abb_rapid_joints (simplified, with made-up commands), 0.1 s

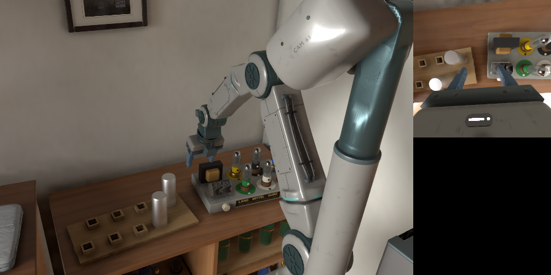R joints 4 31 -1 105 1 23 -2, 637 -50 196, 36 -3 -93, -7 -100 0, 72. Torso joints 496. Base. Camera -322 501 921, 74 -44 -50, -50 -87 3
MoveAbsJ [4.5,31.3,-0.6,105.0,1.0,22.6,-1.8], v10, fine, tool0;
g_MoveTo 71.9;
Set_torso [495.7];
Set_base [0.0,0.0,0.0];

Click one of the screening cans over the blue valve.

MoveAbsJ [0.2,35.0,0.1,102.8,0.5,20.9,-0.5], v400, fine, tool0;
Set_base [-0.1,0.0,0.0];
